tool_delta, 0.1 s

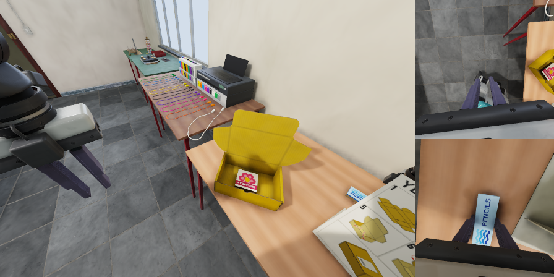R 648 561 228, 0 100 0, -80 0 -60, 54. L -240 273 151, 0 100 0, 80 0 60, 26. Base. Camera 576, 0 67 74, 100 0 0

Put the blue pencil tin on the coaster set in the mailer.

R500500495500500500490
